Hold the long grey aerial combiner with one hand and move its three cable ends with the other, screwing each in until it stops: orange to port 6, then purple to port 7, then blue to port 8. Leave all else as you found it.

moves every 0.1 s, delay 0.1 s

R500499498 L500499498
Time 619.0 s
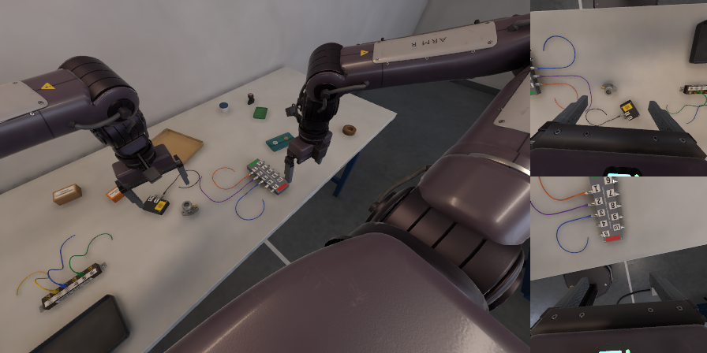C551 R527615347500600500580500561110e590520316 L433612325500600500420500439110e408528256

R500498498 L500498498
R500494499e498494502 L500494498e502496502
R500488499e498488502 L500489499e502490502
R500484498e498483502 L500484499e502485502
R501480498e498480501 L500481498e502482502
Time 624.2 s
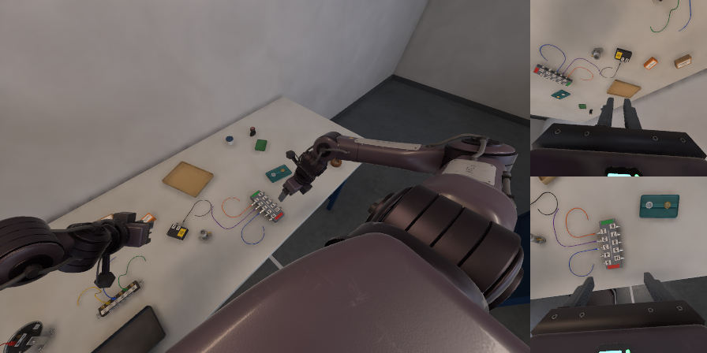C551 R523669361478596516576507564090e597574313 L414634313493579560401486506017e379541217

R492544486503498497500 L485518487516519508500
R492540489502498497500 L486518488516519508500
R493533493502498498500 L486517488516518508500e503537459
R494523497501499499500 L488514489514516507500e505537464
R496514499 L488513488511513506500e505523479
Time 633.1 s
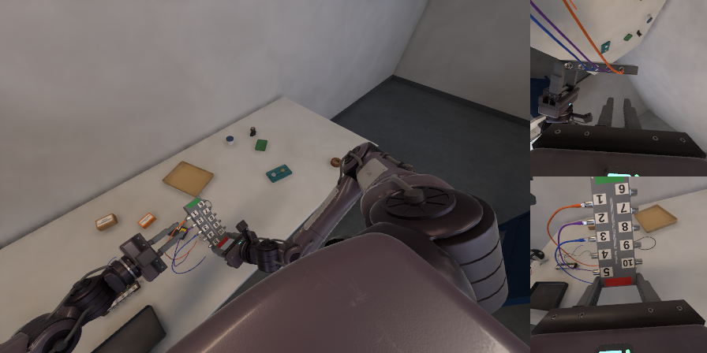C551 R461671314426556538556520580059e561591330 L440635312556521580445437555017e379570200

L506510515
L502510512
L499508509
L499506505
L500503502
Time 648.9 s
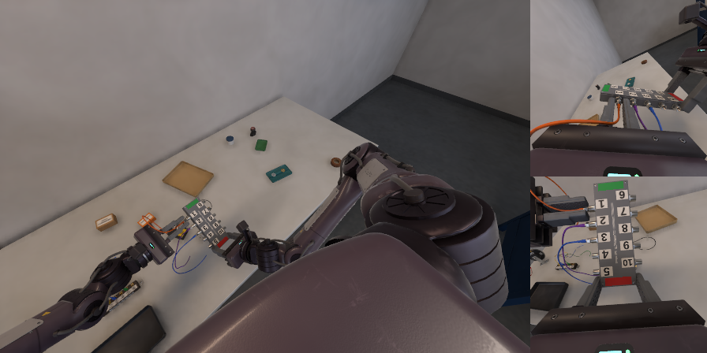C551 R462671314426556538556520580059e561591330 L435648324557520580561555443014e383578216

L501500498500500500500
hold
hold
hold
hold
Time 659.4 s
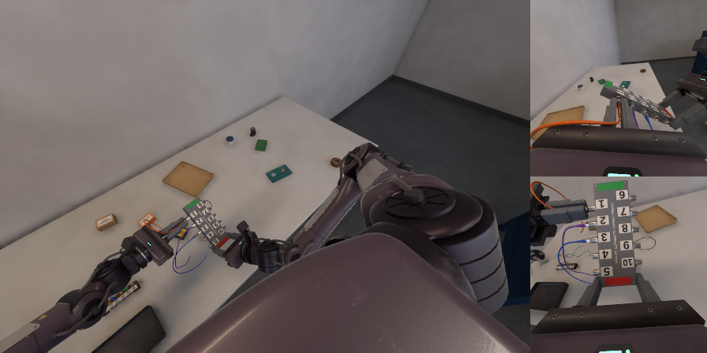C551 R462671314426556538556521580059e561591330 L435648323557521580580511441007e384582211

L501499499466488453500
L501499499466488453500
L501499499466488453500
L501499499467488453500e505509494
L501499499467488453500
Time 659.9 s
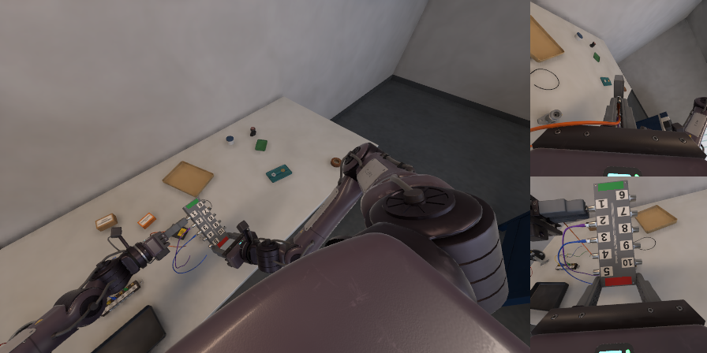C551 R462670314426556538556521580059e562591330 L435648323557520580553417484007e386589205

L501499499466488454500
L501499499466488453500
L501499499467488453500
L501499499467488453500
L501499499467488453500e506510497
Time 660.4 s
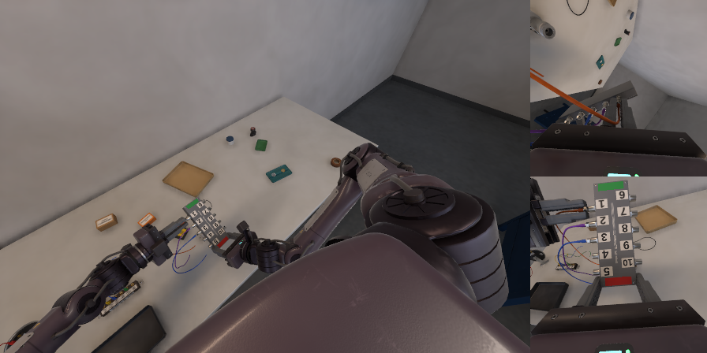C551 R462671314426555538556520580059e561591330 L435648323556520580466417545007e390594200

L501499499467488453500
L501499499467489454500
L501499499467489454500
L501499499466488453500
L501499499466488453500
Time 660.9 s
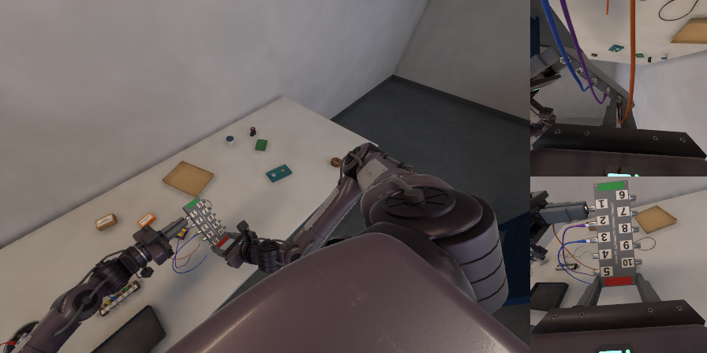C551 R462670314426555538556521580059e561591330 L435648323557521580418511556007e394600197

L501499499467488453500
L500499499467488453500e511511499
L500499499467488453500
L500499499467488453500
L501499499467488453500
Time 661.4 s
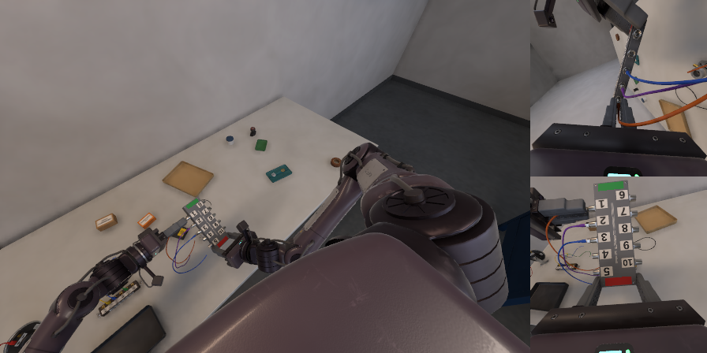C551 R461670314426556538556520580059e561591330 L435648323557521580462592503007e401607195

L501499499467488453500e513511502
L501499499466488453500
L500499500467488454500
L500499499476491466500
L500499499489496484500
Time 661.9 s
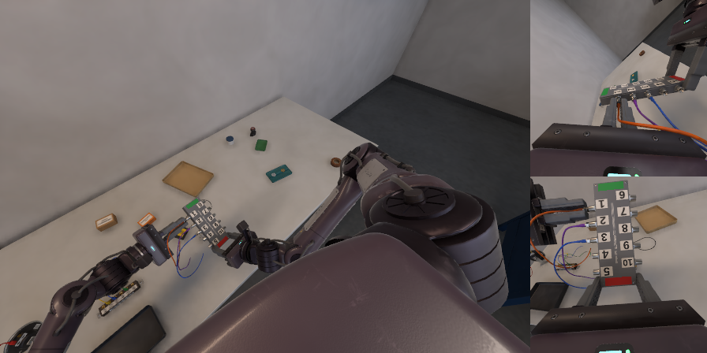C551 R461671314426556538556521580059e561591330 L435648323557521580549569447007e409613195

hold
hold
hold
hold
hold
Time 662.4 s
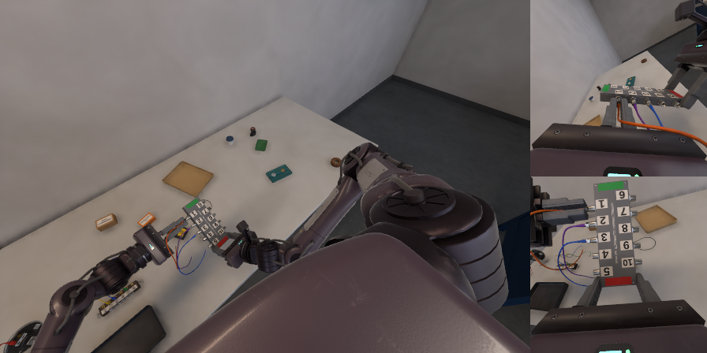C551 R461671314426556538556520580059e561591330 L435648323557520580560556443007e410615195

L501499499500500500510
L501499499500500500507
hold
hold
L501499499501500501500
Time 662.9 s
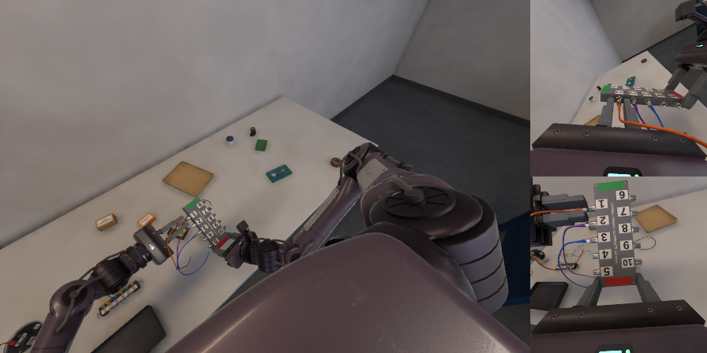C551 R462671314426556538556520580059e561591330 L435648323557520580560556443017e410615195

L501499499511503515500
L501500498524508533500
L500499498531511544500
L500499499533512547500
L500499499533512547500
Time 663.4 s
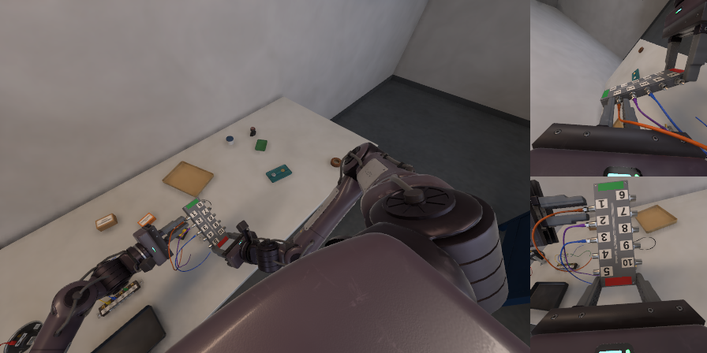C551 R461671314426556538556520580059e561591330 L435648323556520580523589461014e406612195

L500499498534512547500
L501499498534512547500
L501499499534512547500
L501499499533512547500e486486506
L501500499533512547500
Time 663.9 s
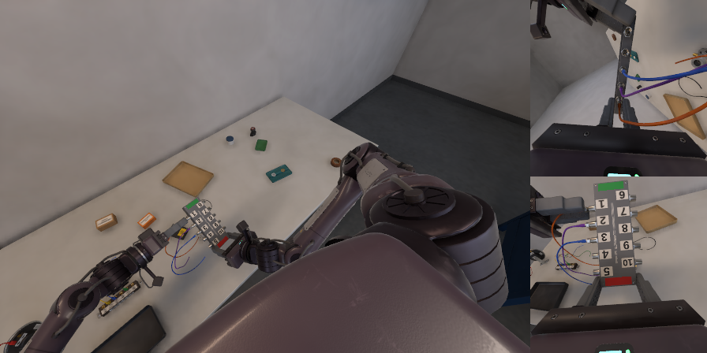C551 R461671314426556538556520580059e561591330 L435648323556520580439575524014e399606195

L500500499534512547500
L500500499534512547500
L500499499533512547500
L501499499534512547500
L501499499534512547500
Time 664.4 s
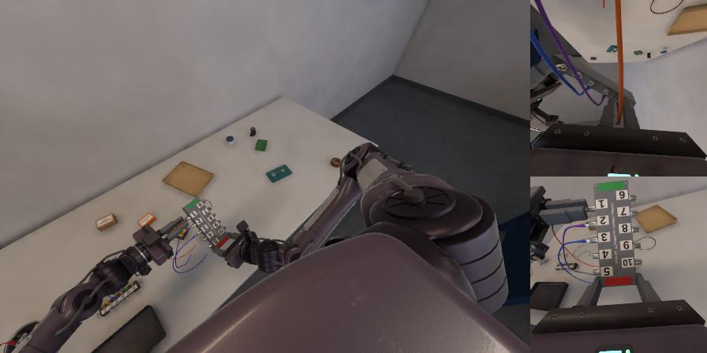C551 R462671314426556538556520580059e561591330 L435648323557521580424477560014e393599198

L501499498534511547500e490487508
L501499498534512547500
L501499499533512547500
L501499499533512546500
L501499499534512546500
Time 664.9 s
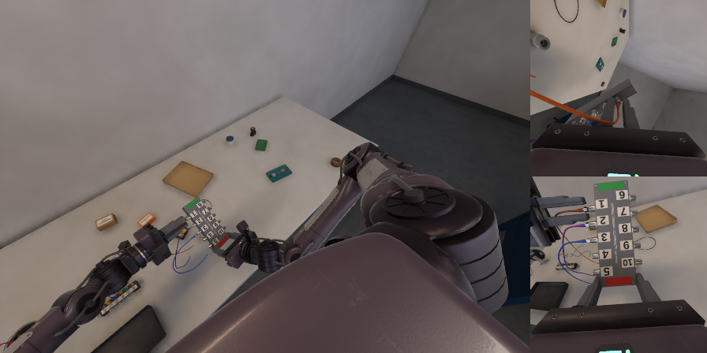C551 R462670314426556538556520580059e562591330 L435648323557521580495404528014e389592202

L500499499534512547500
L501499499534512547500
L501499499534512547500
L501500499534512547500e496489513
L501499499534512547500
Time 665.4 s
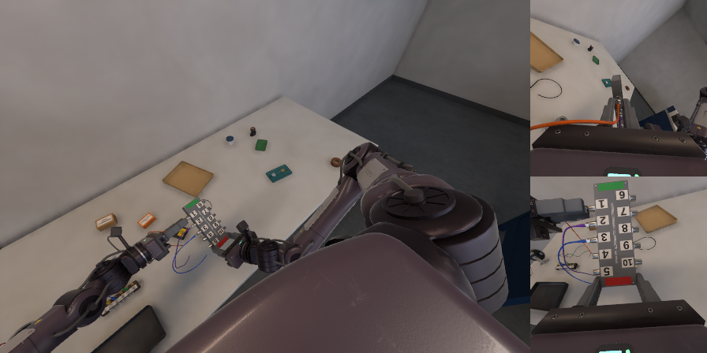C551 R462670314426556538556520580059e562591330 L435648323557521580572440464014e386587206

L500499499534512547500
L500500499534512547500
L501500499533512546500
L501499499523508532500
L501499499510503514500
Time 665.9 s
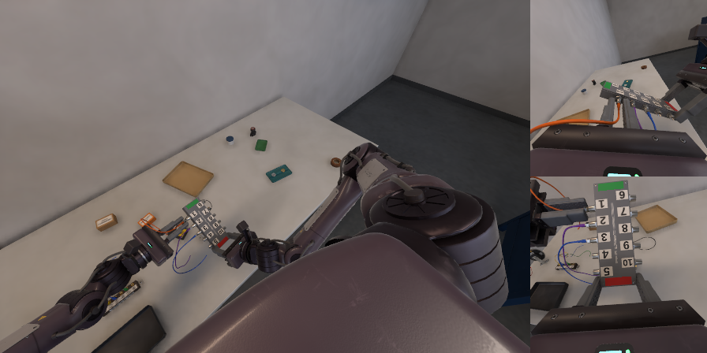C551 R462671314426556538556520580059e561591330 L435649323557521580568544441014e384582212

L501499499502501503500
hold
hold
hold
hold
